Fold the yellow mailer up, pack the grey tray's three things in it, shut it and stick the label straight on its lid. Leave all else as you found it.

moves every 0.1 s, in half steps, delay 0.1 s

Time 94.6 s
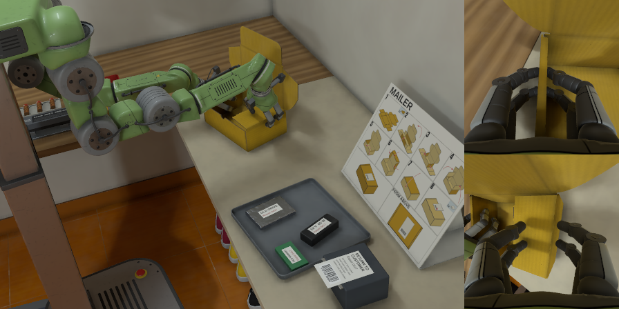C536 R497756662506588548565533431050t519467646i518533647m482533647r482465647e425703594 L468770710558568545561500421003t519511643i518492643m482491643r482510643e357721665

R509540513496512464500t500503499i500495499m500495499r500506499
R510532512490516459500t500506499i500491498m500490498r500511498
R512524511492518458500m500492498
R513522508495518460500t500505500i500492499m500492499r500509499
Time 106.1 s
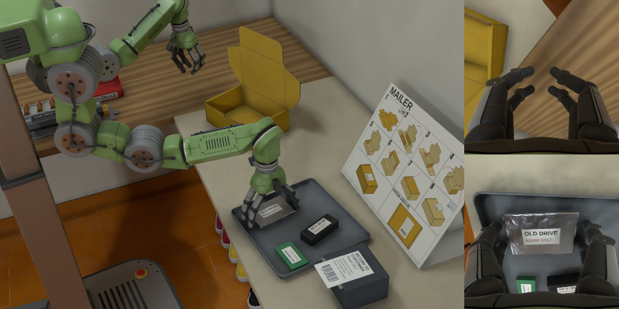C536 R496774570500600500587500549126t519428646i518572647m482572647r482428647e419716572 L437741724507600505415503553024t519520647i518480646m482481646r482520646e373707681

Rt500509500i500492500m500492500r500508500
Rt500512500i500489500m500489500r500512500
Ri500489500m500490500r500510500
Rt500499501i500499501m500498501r500502501
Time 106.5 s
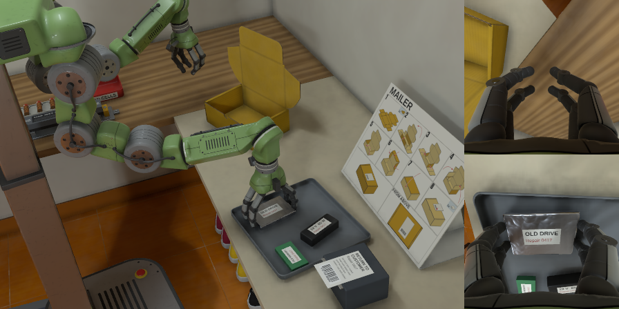C536 R496774570500600500587500549113t519436646i518565646m482565646r482436646e419716572 L437741724507600505415503553024t519520647i518480646m482481646r482520646e373707681

Rt500503502i500491503m500491503r500508503
Rt500509503i500484504m500483504r500516504
Rt500511502r500517503
hold
hold
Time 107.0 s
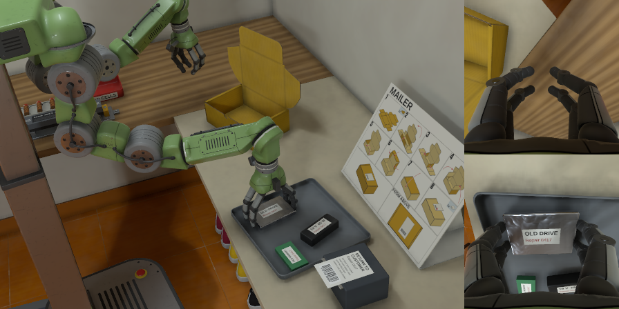C536 R496774570500600500587500549111t519436648i518564648m482564648r482437648e419716572 L437741724507600505415503553024t519520647i518480646m482481646r482520646e373707681

hold
Rt500509502
R499492498
R499454498
R499412498
R497388499
R496392501
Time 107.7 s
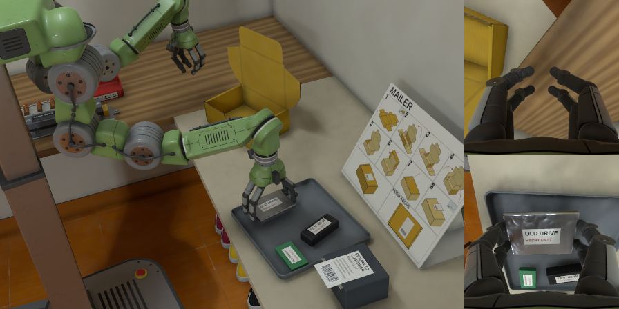C536 R496762569500600500587500549112t519436648i518563648m482564648r482436648e419710572 L437741724507600505415503553024t519520647i518480646m482481646r482520646e373707681

R498430501
hold
R500496500
hold
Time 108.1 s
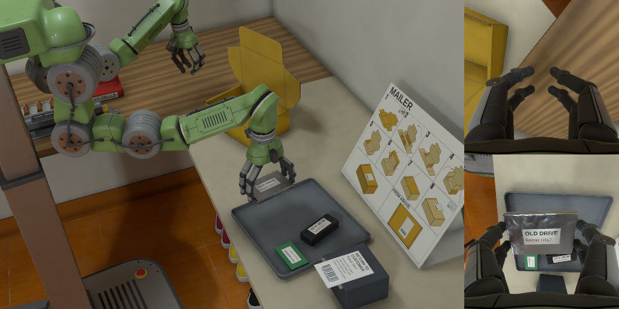C536 R496751570500600500587500549112t519436648i518563648m482564648r482436648e420705572 L437741724507600505415503553024t519520647i518480646m482481646r482520646e373707681

R497496507500496500500
R492496553500476500500
R487496604502454499500
R486496629502444499500
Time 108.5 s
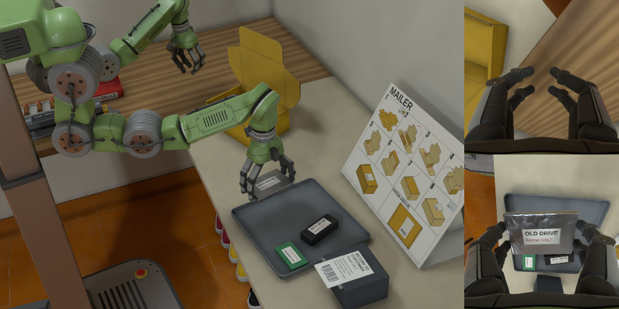C536 R495751577500600500581500559112t519436648i518563648m482564648r482436648e419705576 L437741724507600506415503553024t519520647i518480646m482481646r482520646e373707681

R485496631500442500500
R485498631500442500500
R486498629502442499500
R486496629502442499500e519504547 L499498498e501498502
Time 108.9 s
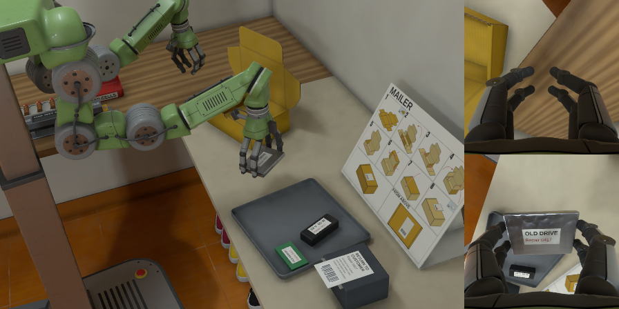C536 R492751605500600500549500587112t519436648i518563648m482564648r482436648e420705584 L437741725507600505415503553024t519520647i518480646m482481646r482520646e373707681

R486496629503442501500e514502529 Le503500501
R484496630503442501500
R485494631500442500500
R487494630500442500500
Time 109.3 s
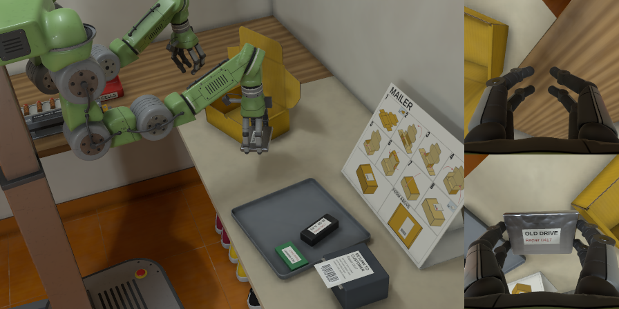C536 R489750633500600500508500600112t519436648i518563648m482564648r482436648e425704596 L437741724507600506415503553024t519520647i518480646m482481646r482520646e373707681

R487496630502442499500
R486496629503442501500
R486496629503442501500
R488494627503442498500
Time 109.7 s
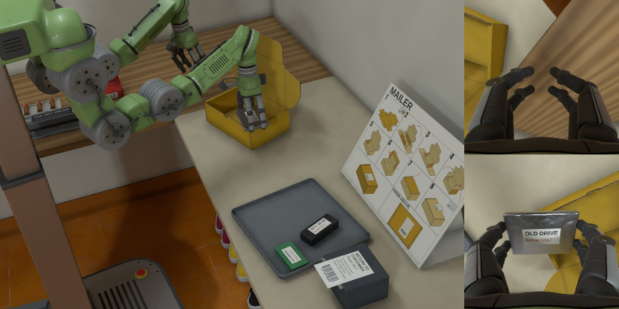C536 R486750661499600499466501594112t519436648i518563648m482564648r482436648e430699613 L437741725507600506415503553024t519520647i518480646m482481646r482520646e373707681

R489496619503448498500
R491496575503468498500
hold
R499498498502498499500
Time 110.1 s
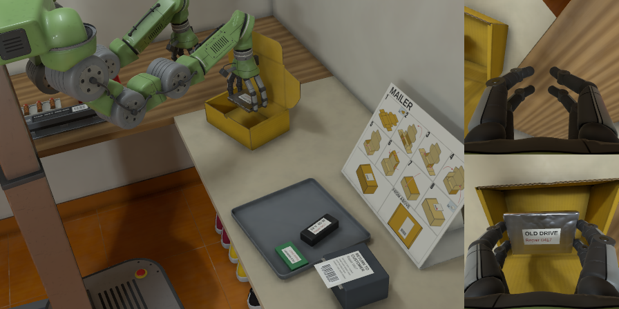C536 R484750681500600499439501579112t519436648i518563648m482564648r482436648e433694624 L437742725507600505415503553024t519520647i518480646m482481646r482520646e373707681

R500496493
R501496494503500501500
R501498497
hold
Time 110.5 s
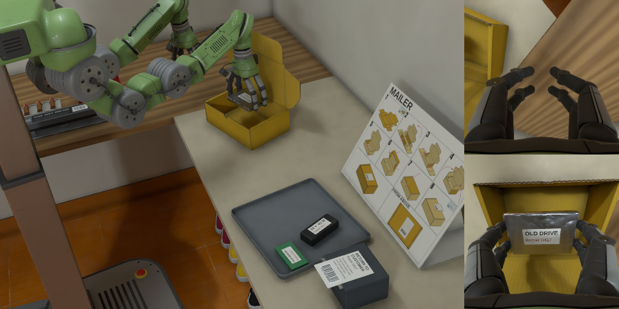C536 R485749681500600501438500579112t519436648i518563648m482564648r482436648e433695623 L437741725507600505415503553024t519520647i518480646m482481646r482520646e373707681

R499506498e500492500
R498538497499500498500
R497576495
R497596495
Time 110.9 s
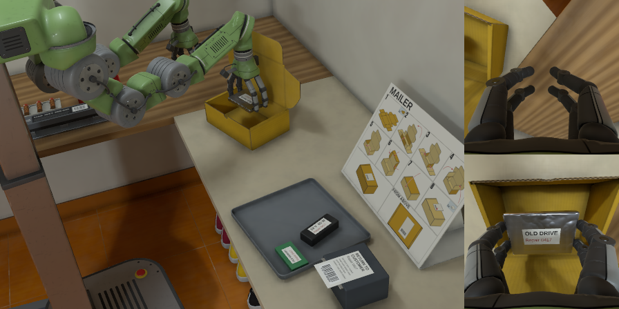C536 R484755681500600500438500579112t519436648i518563648m482564648r482436648e433697623 L437741725507600505415503553024t519520647i518480646m482481646r482520646e373707681

R499588496
R499570496
R499550498t500506501i500489502m500488502r500512502
R499524498t500502501i500496501m500496501r500504501
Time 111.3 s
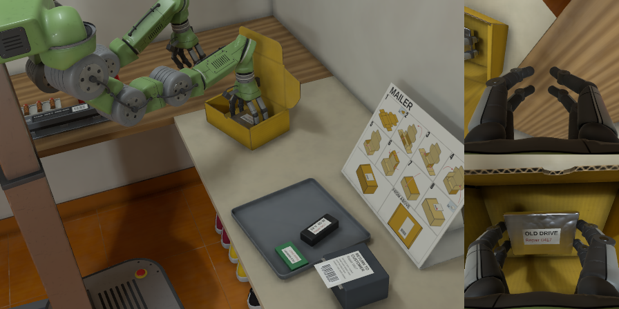C536 R484773681500600500438500579112t519436648i518563648m482564648r482436648e433702623 L437741725507600505415503553024t519520647i518480646m482481646r482520646e373707681

Rt500499500i500501500m500501500r500499500
R498502497500500500500t500499500i500502500m500502500r500499500
R498502497t500499500i500502500m500502500r500498500
Rt500498500i500502500m500502500
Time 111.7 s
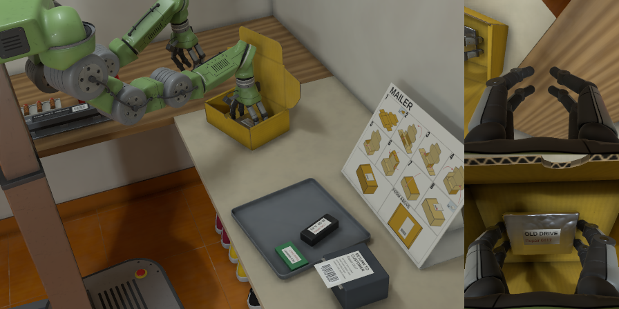C536 R484775681500600500438500579115t519434648i518565648m482565648r482435647e433702624 L437741725507600505415503553024t519520647i518480646m482481646r482520646e373707681

hold
Ri500502500
hold
hold
R499452498e500474500
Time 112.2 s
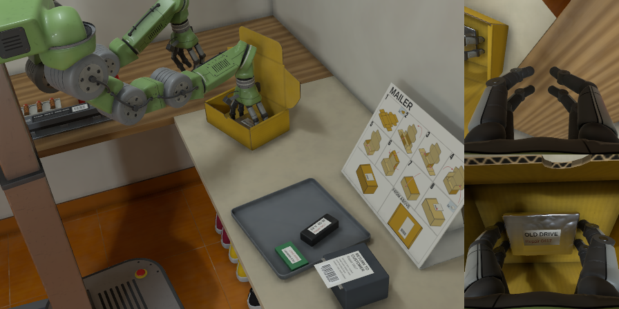C536 R484775681500600500438500579119t519432648i518567648m482567648r482433647e433702623 L437741725507600505415503553024t519520647i518480646m482481646r482520646e373707681

R499406498
R499382498t500499500r500499500
R496394491498502501500t500502499i500501499m500500499r500501499
R505416478500512500500t500508499i500495499m500494499r500507499
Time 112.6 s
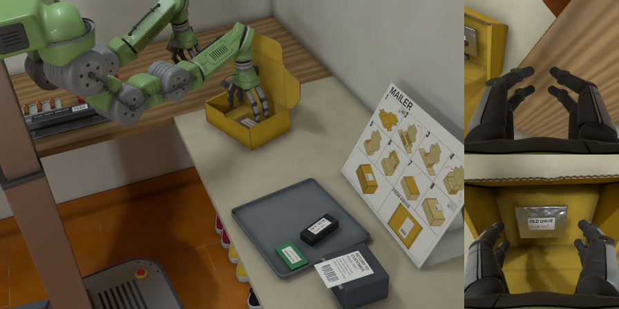C536 R484754680501600500439500579120t519432647i518568648m482567647r482433647e432694623 L437741725507600505415503553024t519520647i518480646m482481646r482520646e373706681

R511450462500524500500t500511499i500491499m500490499r500510499
R514478448498534501500t500510500i500490500m500489500r500511500
R516492444499538503500t500507500i500490500m500489500r500512500
R517500441501538502500t500505500i500489500m500488500r500512500
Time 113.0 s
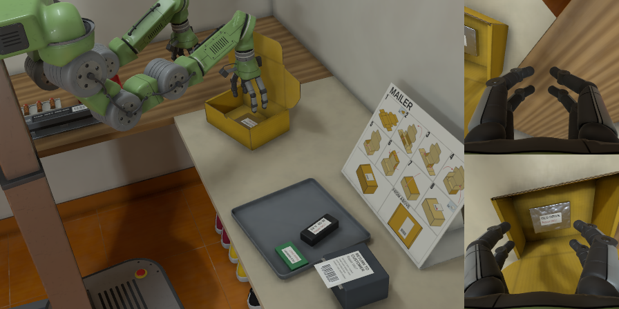C536 R487748671500600500458500591097t519444647i518557647m482555647r482445647e432693617 L437741725507600505415503553024t519520647i518480646m482481646r482520646e373706681

R516500440500538500500t500504500i500490500m500489500r500512500
R516500440500538500500t500505500i500490500m500489500r500512500
R515502442498538501500t500507500i500489500m500488500r500512500
R517502441498538501500t500508500i500489500m500490500r500505500
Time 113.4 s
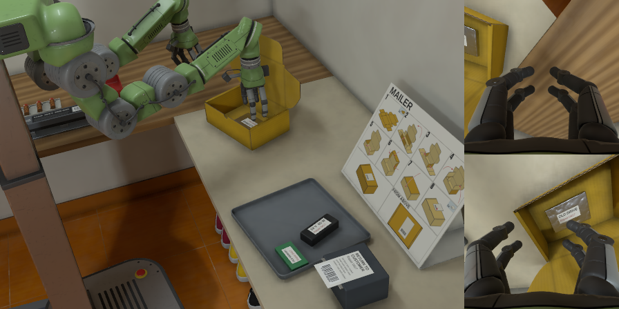C536 R491748659500600500485500599079t519450647i518545647m482542647r482460647e432694610 L437741725507600505415503553024t519520647i518480646m482481646r482520646e373706681

R517502441500538500500t500509500i500490500m500495500r500505500
R517502441500538500500t500509500i500495500m500497500
R517500441499538498500t500509500i500497500
R516500440499538498500t500502499i500494499m500494499r500506499
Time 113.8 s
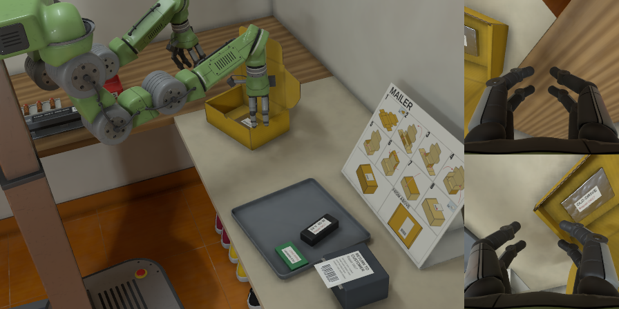C536 R495748647500600500513500599059t519461647i518537647m482536647r482464647e431695603 L437741725507600505415503553024t519520647i518480646m482481646r482520646e373706681

R514502441500538500500t500501500i500499500m500499500r500501500
R515502442500538500500t500501500
R517500441498538501500i500502500e506504477
R517502441498538501500t500502500
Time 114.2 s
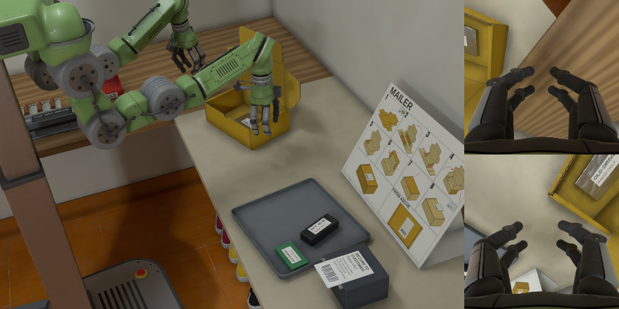C536 R499749635500600500540500591056t519463647i518535647m482535647r482466647e431696597 L437741725507600505415503553024t519520647i518480646m482481646r482520646e373706681

R517502441500538500500r500499500
R515500442500538500500
R515500442500538500500
R515500442499538498500
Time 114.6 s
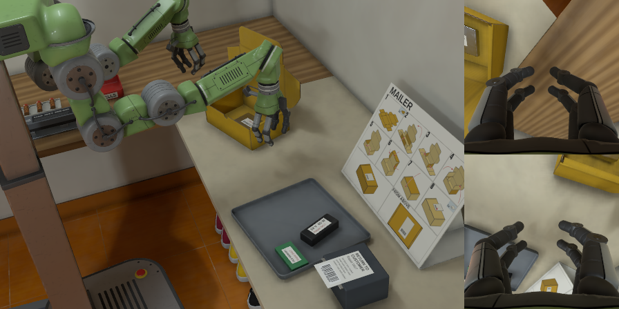C536 R502749623500600500564500576055t519464647i518535647m482535647r482465647e432696592 L437741725507600505415503553024t519520647i518480646m482481646r482520646e373706681

R517502441499538498500
R516502444500538500500
R515500442500540500500
R515500442500538500500
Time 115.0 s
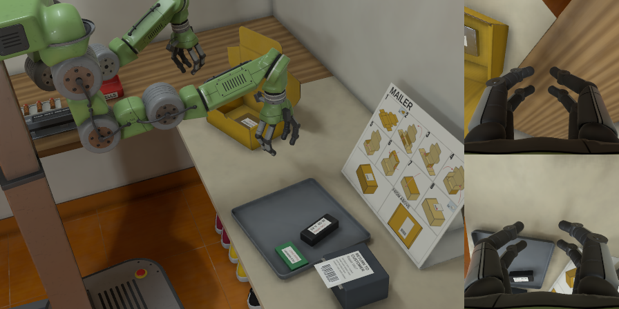C536 R506750612500600500581500558055t519464647i518535647m482535647r482465647e432695589 L437741725507600505415503553024t519520647i518480646m482481646r482520646e373706681

R517500441500538500500
R517500441499538498500
R515502442499538498500
R515502442500538500500
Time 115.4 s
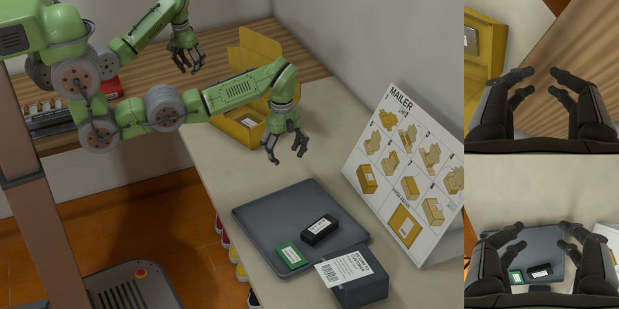C536 R510751598500600500596500529055t519464647i518535647m482535647r482465647e434694583 L437741724507600505415503553024t519520647i518480646m482481646r482520646e373706681

R516500444500538500500
R516500444500538500500
R515500442499538498500
R515502442499538498500
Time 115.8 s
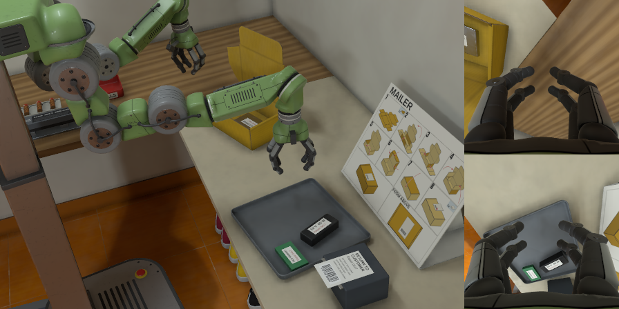C536 R514751586500600500600500501055t519464647i518535647m482535647r482465647e437693578 L437741724507600505415503553024t519520647i518480646m482481646r482520646e373706681

R515500442500538500500e517502479
R515500442500538500500
R515500442500538500500
R516500444499538498500
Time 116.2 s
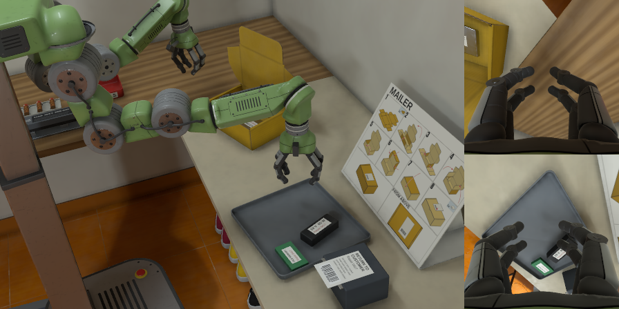C536 R518752574500600500596500473055t519464647i518535647m482535647r482465647e440692574 L437741724507600505415503553024t519520647i518480646m482481646r482520646e373706681

R516502444499538498500
R515500442500538500500
R515500442500538500500
R516500444499538498500
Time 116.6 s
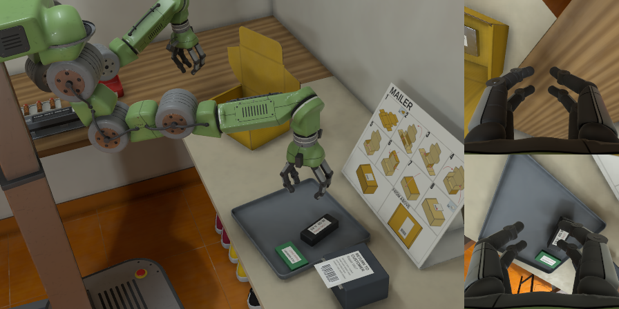C536 R522752562500600500585500447055t519464647i518535647m482535647r482465647e445690568 L437741724507600505415503553024t519520647i518480646m482481646r482520646e373706681

R514500445499538498500
R513500444499538498500
R513500446499536498500
R507498467500522500500
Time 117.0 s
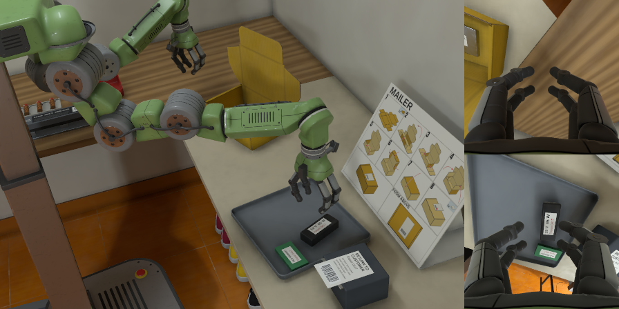C536 R525753551500600500569500428055t519464647i518535647m482535647r482465647e448688564 L437741724507600505415503553024t519520647i518480646m482481646r482520646e373706681

hold
hold
R497498502499500498500
R498498501
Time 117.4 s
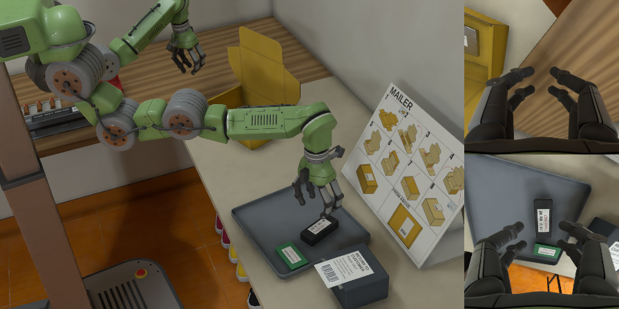C536 R526753548500600500564500424055t519464647i518535647m482535647r482465647e450686562 L438741724507600506415503553024t519520647i518480646m482481646r482520646e373706681

hold
R498504501
R501544497
R501584494
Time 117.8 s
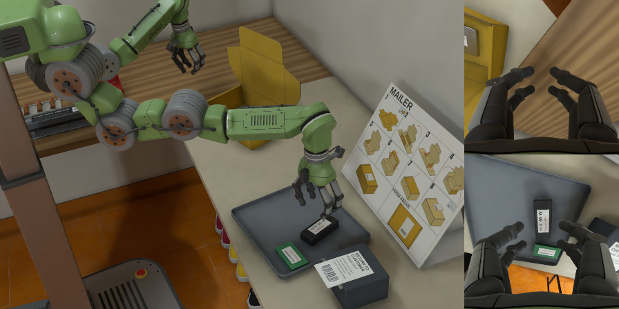C536 R526756548500600500564500423055t519464647i518536647m482535647r482465647e450688562 L437741724507600505415503553024t519520647i518480646m482481646r482520646e373706681

R501590494498500501500
R501572497
R500538500
R496512501
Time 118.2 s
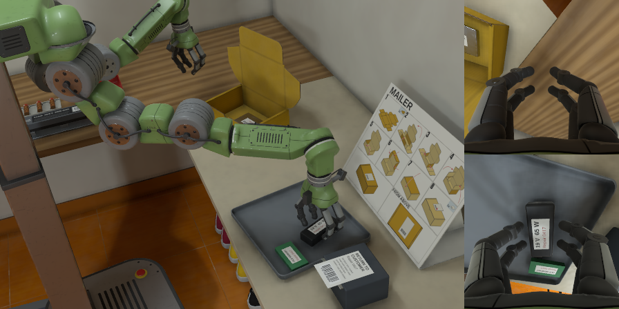C536 R527771547499600499564500423055t519464647i518535647m482535647r482465647e452693562 L438741724507600506415503553024t519520647i518480646m482481646r482520646e373706681

hold
Rt500503500i500497500m500497500r500503500
R498498501t500508500i500491500m500491500r500508500
Rt500512500i500488500m500488500r500512500
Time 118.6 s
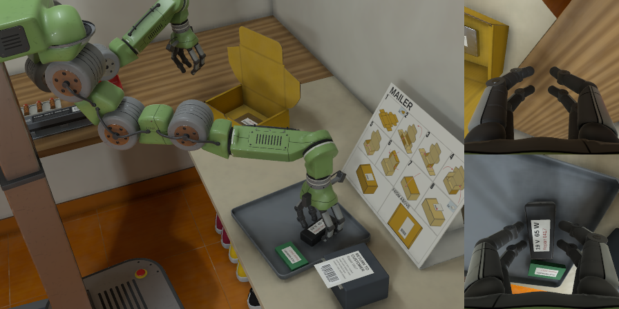C536 R527772547500600499564500424053t519466647i518534647m482534647r482466647e452694562 L437741724507600506415503553024t519520647i518480646m482481646r482520646e373706681

Rt500503499i500495499m500495499r500505499
Rt500507498i500489497m500489497r500512497
Rt500513495i500480493m500480493r500520493
Rt500516495i500477492m500477492r500523492
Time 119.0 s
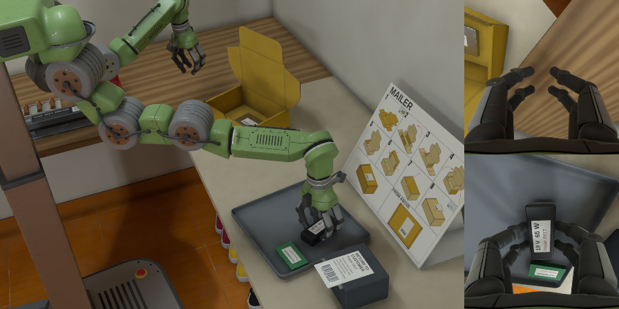C536 R527772547500600499564500424040t519472646i518528646m482528646r482472646e452694562 L438741724507600505415503553024t519520647i518480646m482481646r482520646e373706681

Ri500478493r500522493
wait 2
R498488501
R498454501
R497418502
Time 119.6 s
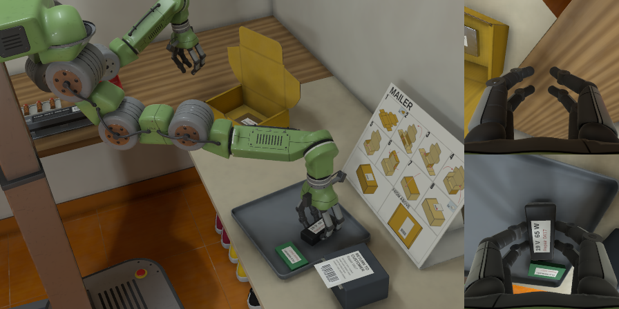C536 R527769547500600499564500423039t519472646i518527646m482527646r482473646e452693562 L438741724507600506415503553024t519520647i518480646m482481646r482520646e373706681

R497398502
R496402501
R497436499
R497474499
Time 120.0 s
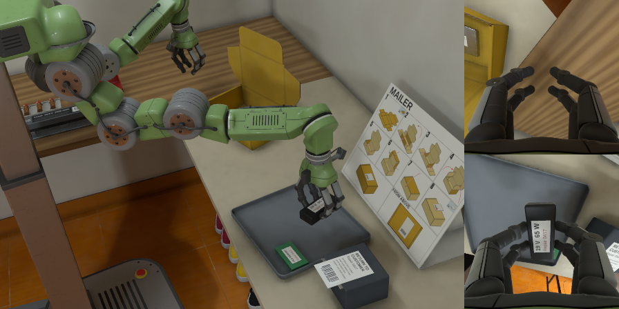C536 R527752547500600499564499424039t519472646i518527646m482527646r482473646e450686562 L437741724507600505415503553024t519520647i518480646m482481646r482520646e373706681

hold
hold
hold
hold
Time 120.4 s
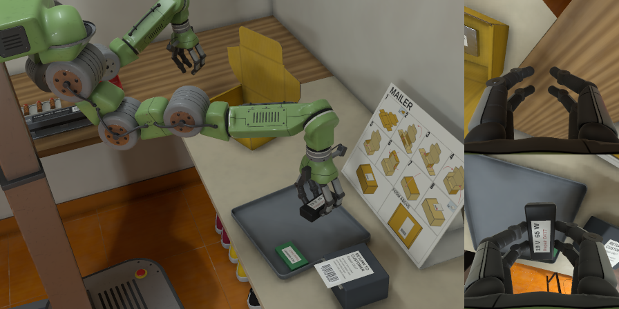C536 R527751547500600499564500423039t519472646i518527646m482527646r482473646e451684562 L438741724507600506415503553024t519520647i518480646m482481646r482520646e373706681

R495494503
hold
hold
R497496502
hold
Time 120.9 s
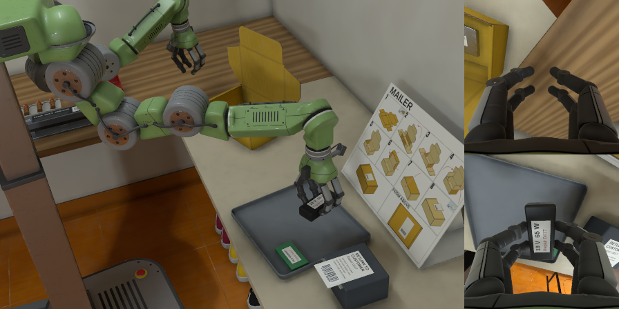C536 R527751548500600499564500423039t519472646i518527646m482527646r482473646e451684562 L438741724507600506415503553024t519520647i518480646m482481646r482520646e373706681

hold
R481496548500484500500e484532523 Le503498501
R468496595500468500500
R459496617500462500500
R460494619500462500500
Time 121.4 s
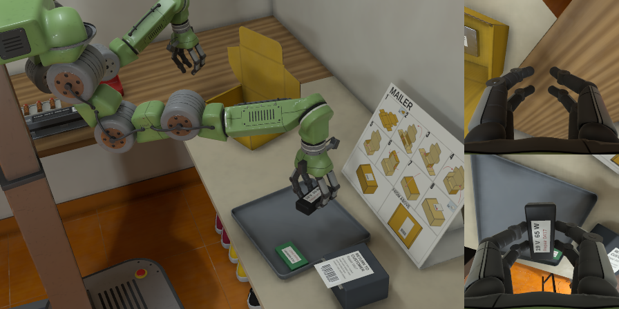C536 R523751560500600499575499434039t519472646i518527646m482527646r482473646e444690569 L438741724507600506415503553024t519520647i518480646m482481646r482520646e373706681

R459496617501462502500
R461496616501462502500
R463498615501462502500
R463498615501462502500
